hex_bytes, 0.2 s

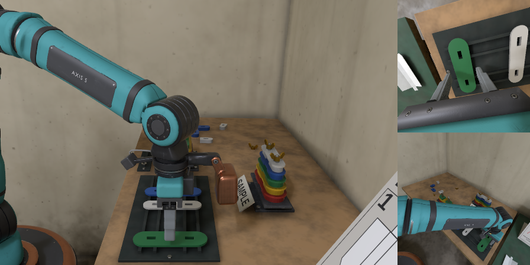R -45 413 606, 0 100 0, -4 0 100, 57. Camera 465, 1 33 94, 100 -3 0

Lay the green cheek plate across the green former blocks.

7FC7FC80B8008008007C7
